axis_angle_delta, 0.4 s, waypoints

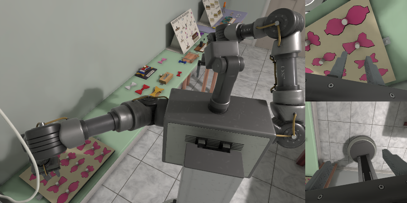R 456 11 1310, 0 0 -100, 0 -100 0, 110. L -121 695 1014, 4 4 -100, -52 85 1, 39. Base. Camera -519 110 1953, 73 16 -66, 21 -98 0

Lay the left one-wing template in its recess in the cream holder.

right position: 0.1 0.0 0.0
left position: 2.4 -4.5 6.1; rotation: -0.63 0.78 0.01 2.4; gripper: 10.7
base: 0.0 0.0 0.0
